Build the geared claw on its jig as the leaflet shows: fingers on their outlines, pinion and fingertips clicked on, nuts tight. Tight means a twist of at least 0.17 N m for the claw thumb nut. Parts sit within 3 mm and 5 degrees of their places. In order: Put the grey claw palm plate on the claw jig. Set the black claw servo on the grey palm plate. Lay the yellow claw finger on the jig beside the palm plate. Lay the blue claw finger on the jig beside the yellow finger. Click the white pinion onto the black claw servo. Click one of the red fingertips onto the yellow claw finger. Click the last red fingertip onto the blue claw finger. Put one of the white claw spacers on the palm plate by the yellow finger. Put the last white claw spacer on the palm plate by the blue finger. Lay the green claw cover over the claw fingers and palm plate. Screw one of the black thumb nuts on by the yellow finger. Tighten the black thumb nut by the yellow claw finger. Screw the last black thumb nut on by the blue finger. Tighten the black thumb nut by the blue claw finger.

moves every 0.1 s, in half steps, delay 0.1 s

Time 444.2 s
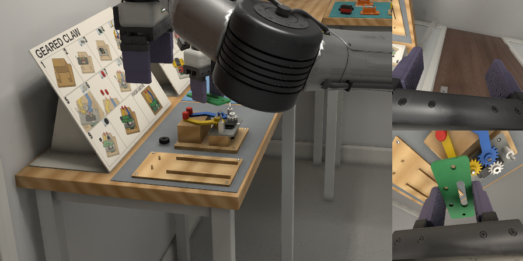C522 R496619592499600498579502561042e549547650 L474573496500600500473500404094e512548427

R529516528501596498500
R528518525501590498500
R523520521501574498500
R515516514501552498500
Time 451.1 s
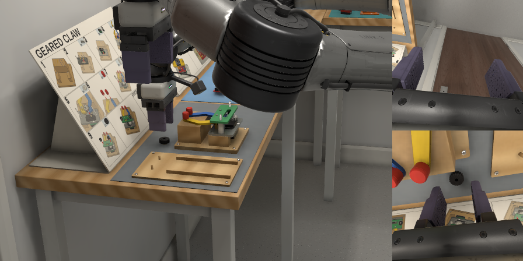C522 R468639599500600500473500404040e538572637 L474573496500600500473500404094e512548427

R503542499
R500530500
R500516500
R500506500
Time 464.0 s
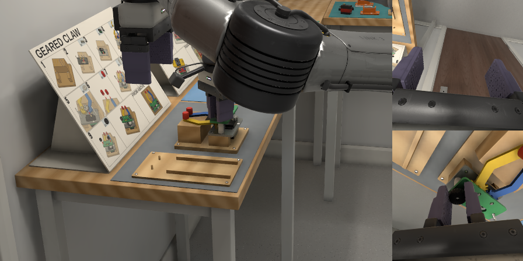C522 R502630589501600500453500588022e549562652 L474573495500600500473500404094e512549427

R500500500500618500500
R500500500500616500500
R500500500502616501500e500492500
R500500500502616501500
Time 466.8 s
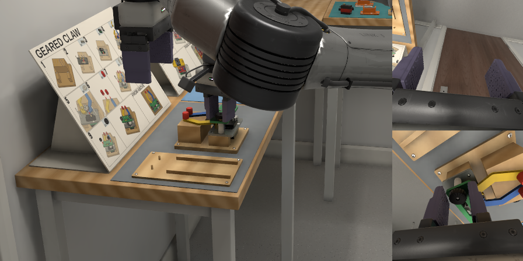C522 R502630589500600501417500556031e549563653 L474573496500600500473500404094e512548426

R500500500498382499500
R500500500498384499500
R499500502500384500500e500498500
R500500500500384500500
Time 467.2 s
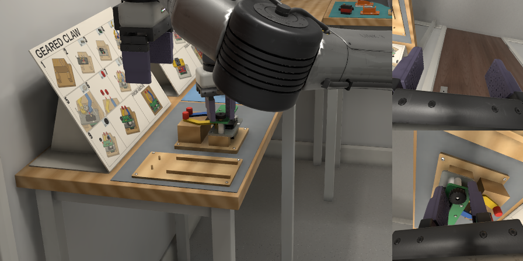C522 R502630589500600500403500477031e549563653 L474573495500600500473500404094e512548427

R500500500500384500500
R500502500501384498500
R500500500501384498500e497498496
R500500500500384500500
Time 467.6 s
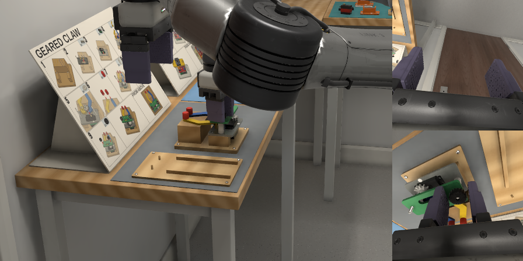C522 R502630589500600501460501408031e549564653 L474573496500600500473500404094e512548426

R500500500500384500500
R500500500500388500469
R500500500500412500500e499494497
R500500500500440500500
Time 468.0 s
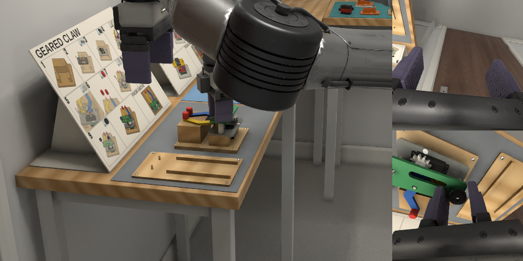C522 R502630589500600500539500408031e549564653 L474573496500600500473500404094e512548426

R500498500500470500500
R500498500500490500500
hold
hold
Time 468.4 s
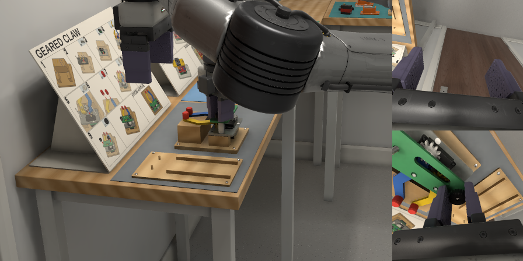C522 R502630589500600500563500422023e549563653 L474573496500600500473500404094e512548427

hold
R500498500500516500500
R500498500500538500500
R500498500500572500500
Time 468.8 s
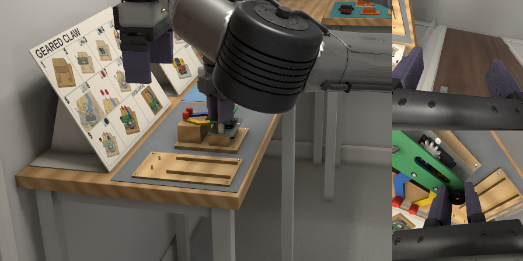C522 R502630589500600500560500420023e549563653 L474573496500600500473500404094e512548427

R500500500500600500500
R500500500500614500500
R500500500500616500500e497492496
R500498500500616500500
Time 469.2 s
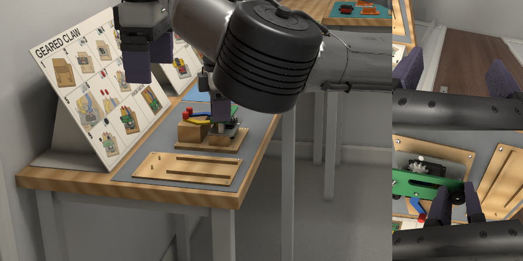C522 R502630589500600500501500400023e549564653 L474573495500600500473500404094e512548427

R500498500500616500500
R499500502500616500500
R499500502500616500500
R499498502500616500500
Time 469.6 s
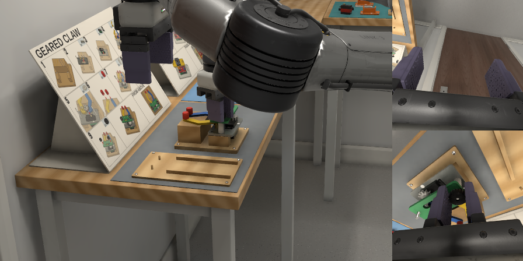C522 R502630589500600500435500424023e549563653 L474573496500600500473500404094e512548427

R500498500502616501500e497496496
R500498500502616501500
R500498500502618501500
R500498500500618500500e500498500
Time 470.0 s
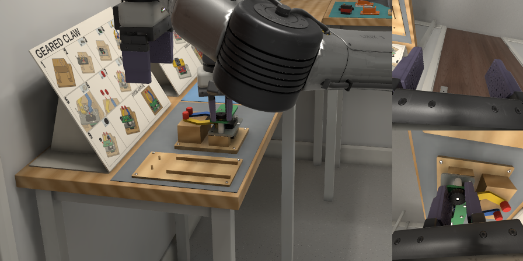C522 R502630589500600501400500495023e549563653 L474573495500600500473500404094e512548427

R500498500500616500500
R500500500500616500500
R500500500502616501500e500498500
R500500500502616501500
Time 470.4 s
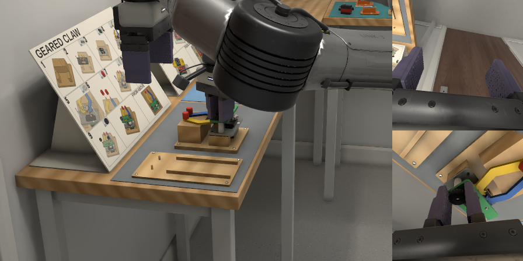C522 R502630589501600500436500577023e549563653 L474573496500600500473500404094e512548427

R500498500500616500500e499490497
R500498500500616500500
R500498500500616500500
R500498500500616500500
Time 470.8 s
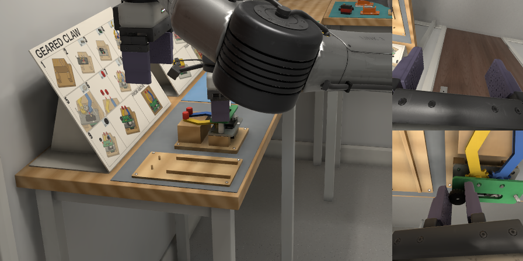C522 R502630589500600500513500599023e549562652 L474573495500600500473500404094e512548427

R499500502500618500500
R500500500502618501500
R500500500502616501500e497492496
R500498500500616500500
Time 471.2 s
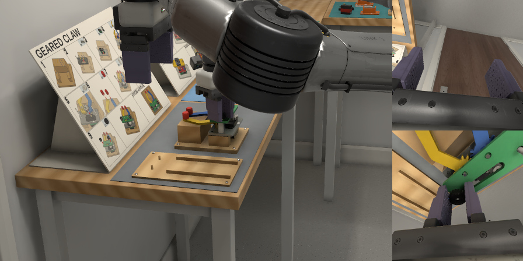C522 R502630589500600500582500558023e549563653 L474573495500600500473500404094e512548427

R500498500500612500510
R500500500500588500508
R500500500500556500500
R500500500500514500500
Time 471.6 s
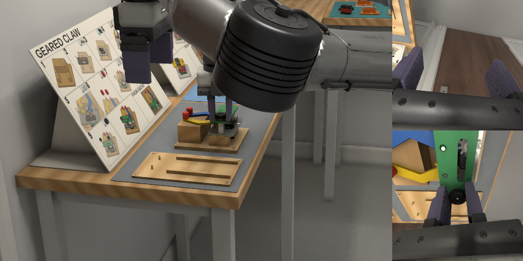C522 R502630589500600500599500487029e549562653 L474573496500600500473500404094e512548427

R500500500500474500500
R500500500500430500500
R500500500501400498500e500496500
R500500500501386498500
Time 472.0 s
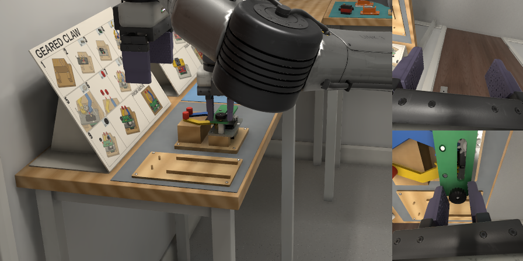C522 R502630589500600500600500500031e549563653 L474573496500600500473500404094e512548427

R500498500500384500500
R500500500500384500500
R500500500500384500500e500498500
R500500500500382500500
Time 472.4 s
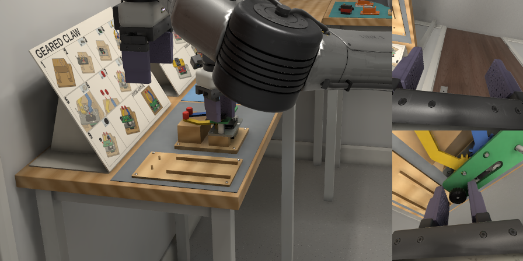C522 R502630589500600500569500572031e549563653 L474573496500600500473500404094e512548427

R500500500500384500500
R500500500501384498500
R500500500501384498500e497498496
R500500500500384500500
